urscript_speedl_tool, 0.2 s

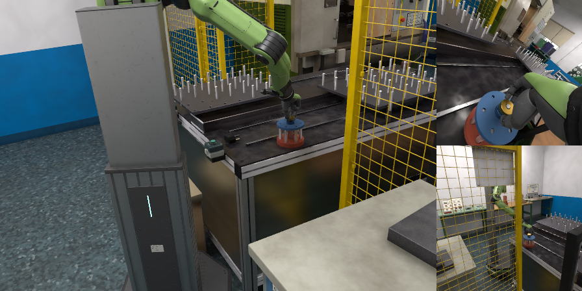R 273 620 1556, 9 99 9, 52 -12 85, 36, tips 15 21 124, 24 73 125, 6 73 125, -10 40 65. Base. Camera 747, -3 43 90, 100 7 0

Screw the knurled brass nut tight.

speedl(in_tool([0.000, 0.000, 0.000, -0.01, -0.01, 0.03]), a=5)
rq_move(179)
set_thumb([0.000, 0.021, 0.005])
set_index([-0.005, -0.024, 0.000])
set_middle([0.000, -0.025, 0.000])
set_ring([0.000, 0.000, 0.000])
set_base([0.000, 0.000, 0.00])
